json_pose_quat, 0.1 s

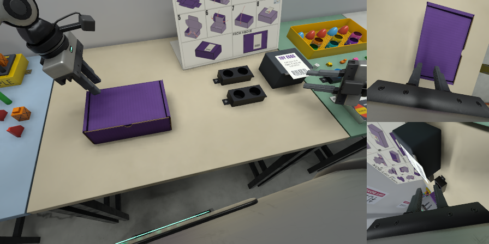R 375 -499 92, 72 61 -35, -45 2 -89, 29. L 499 101 132, 1 -26 -97, -100 8 -3, 30. Base. Head -17 57. Camera 106 -21 477, 52 -16 -84, -30 -96 0
{"right": {"position": [0.375, -0.499, 0.092], "rotation": [0.549, -0.682, 0.458, -0.156], "gripper": 0.029}, "left": {"position": [0.499, 0.101, 0.132], "rotation": [0.085, 0.670, -0.731, 0.101], "gripper": 0.030}, "base": [0.000, 0.000, 0.000], "head": [-0.300, 1.000]}

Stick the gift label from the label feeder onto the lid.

{"right": {"position": [0.377, -0.515, 0.090], "rotation": [0.548, -0.682, 0.458, -0.157]}}
